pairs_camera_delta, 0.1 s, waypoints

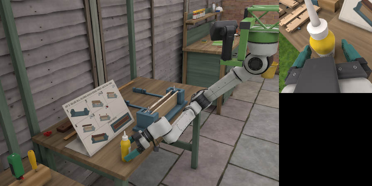R -71 292 1232, -81 58 2, -26 -38 89, 94. Base. Camera 800, -4 -92 -39

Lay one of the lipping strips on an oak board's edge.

position x=+27 y=-19 z=-1 rotation rx=-0.7 ry=-0.2 rz=+0.3 | base forward=+0 left=+0 turn_left=+0.0
